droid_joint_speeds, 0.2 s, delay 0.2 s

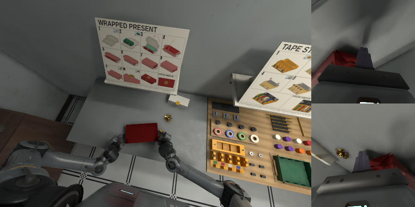R joints 10 25 -81 99 36 -59 -19, 327 -24 31, 53 12 -84, -80 40 -46, 0. L joints 8 56 -98 112 61 -56 8, 227 295 32, 53 20 -83, 44 77 46, 0. Torso joints 582. Base. Camera 216 13 890, 37 9 -93, 24 -97 0

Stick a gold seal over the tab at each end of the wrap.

[-0.03, 0.01, 0.05, 0.02, -0.08, -0.01, 0.04, 1.00, 0.00, 0.01, 0.00, 0.00, 0.00, 0.01, 0.00, 1.00, 0.000, 0.000, 0.000, 0.00]
